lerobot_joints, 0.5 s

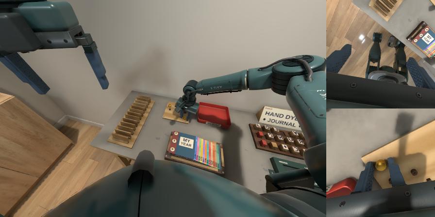R joints 93 34 -122 88 -86 60 -89, 492 -195 23, 0 0 -100, 63 78 0, 29. L joints 139 42 -100 114 -47 97 -109, 321 145 400, 0 0 -100, 0 -100 0, 110. Torso joints 399. Base. Head -8 47. Camera 109 -11 527, 68 -10 -73, -14 -99 0
{"right_j1.pos": 93.1, "right_j2.pos": 34.2, "right_j3.pos": -121.5, "right_j4.pos": 88.2, "right_j5.pos": -86.1, "right_j6.pos": 60.5, "right_j7.pos": -89.0, "right_grip.pos": 26, "left_j1.pos": 139.2, "left_j2.pos": 41.7, "left_j3.pos": -100.0, "left_j4.pos": 113.6, "left_j5.pos": -47.4, "left_j6.pos": 97.1, "left_j7.pos": -108.7, "left_grip.pos": 100, "t1.pos": 399.2, "forward.pos": 0.0, "left.pos": 0.0, "turn_left.pos": 0.0, "pan.pos": -8.0, "tilt.pos": 46.6}

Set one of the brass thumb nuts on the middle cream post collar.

{"right_j1.pos": 93.2, "right_j2.pos": 34.3, "right_j3.pos": -121.5, "right_j4.pos": 88.3, "right_j5.pos": -86.0, "right_j6.pos": 60.6, "right_j7.pos": -89.1, "right_grip.pos": 10, "left_j1.pos": 139.2, "left_j2.pos": 41.8, "left_j3.pos": -100.0, "left_j4.pos": 113.6, "left_j5.pos": -47.4, "left_j6.pos": 97.1, "left_j7.pos": -108.7, "left_grip.pos": 100, "t1.pos": 399.2, "forward.pos": 0.0, "left.pos": 0.1, "turn_left.pos": 0.0, "pan.pos": -8.0, "tilt.pos": 46.6}
